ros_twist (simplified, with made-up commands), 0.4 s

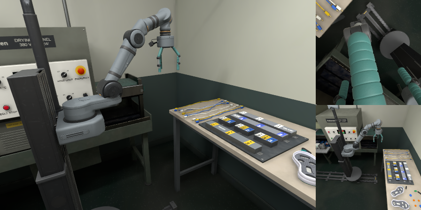R 586 89 1219, 0 0 -100, 0 -100 0, 128. Base. Camera 75 -866 1385, 39 85 -34, 90 -43 -5

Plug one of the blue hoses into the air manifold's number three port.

twist: {linear: {x: 0.000, y: 0.000, z: 0.000}, angular: {x: 0.00, y: 0.00, z: 0.00}}
gripper: {position: 0.128}
cmd_vel: {linear: {x: 0.309, y: 0.004}, angular: {z: -0.001}}
